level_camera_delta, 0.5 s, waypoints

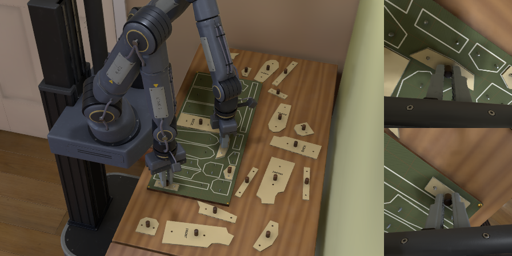R -70 1259 1109, 0 100 0, -89 0 -46, 11. L 109 1260 1278, 0 100 0, 22 0 -98, 11. Base. Camera 1294, 0 68 73, 100 0 0

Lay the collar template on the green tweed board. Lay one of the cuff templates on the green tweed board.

R500501500500500500519 L500501500500500500519 B500500500
